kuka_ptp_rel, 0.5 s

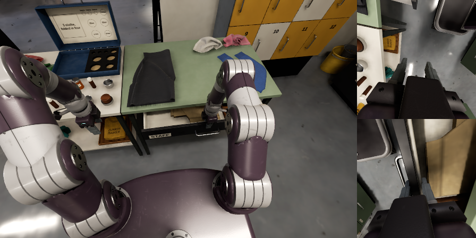R joints 8 50 27 87 0 16 -98, 454 -244 76, 1 0 -100, 100 0 1, 29. L joints 18 22 15 110 0 32 -107, 406 298 264, 1 0 -100, -100 -1 -1, 50. Torso joints 694. Base. Head -8 58. Camera 11 -9 883, 52 -7 -85, -14 -99 0

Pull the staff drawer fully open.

R: PTP_REL {A1 0.14, A2 -0.19, A3 0.18, A4 0.28, A5 0.04, A6 -0.22, A7 -0.11}
R: GRIP(17.9)
